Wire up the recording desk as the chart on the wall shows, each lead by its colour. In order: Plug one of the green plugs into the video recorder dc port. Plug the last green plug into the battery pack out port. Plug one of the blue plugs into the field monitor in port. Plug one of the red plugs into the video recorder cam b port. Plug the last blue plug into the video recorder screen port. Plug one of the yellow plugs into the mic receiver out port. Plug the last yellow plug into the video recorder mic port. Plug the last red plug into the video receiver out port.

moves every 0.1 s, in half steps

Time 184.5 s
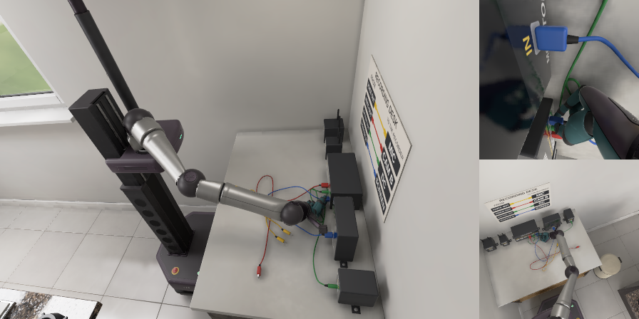C543 R546718408571508570488599500000t509538622i516558626m506545563r490543556l478542551e430661400

R498492504i507466483m500500499
R496492505t509519493i505474489m500499502r500499502l501500501
Rt506504499i501492496m500499504r500499504l501498505
R499490503t505493502i499505499m500497508r500498508l500499506
Rt505491502i499506499m500499508l501498507
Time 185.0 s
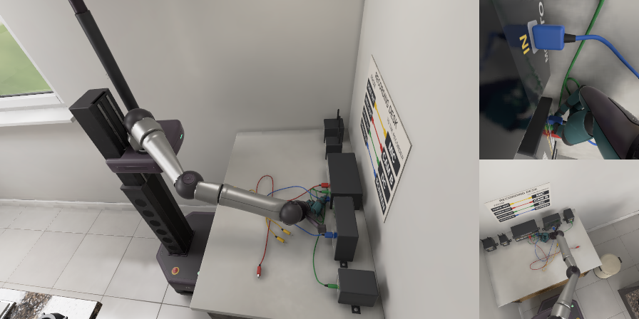C543 R546718409572508569489599500000t513536623i515560626m507544568r490541561l478540555e428661398

R497492499t504491501i500506499r500499505
R492494495t501496500i500503499m500501503
R483496487l500500501
R473494479t499498500i500502500r500500501
R461484467
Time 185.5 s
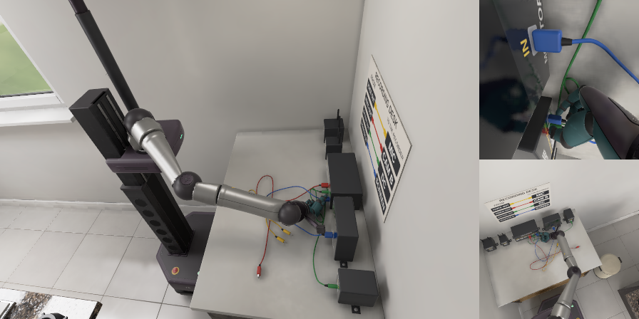C543 R545717407572508569489599500012t516528624i515566625m507544574r490540566l479539560e426661396

R453472461498500501500
R447450471491500508500
R446432488484500517500
R444428504477500524500
R442436512473500528500
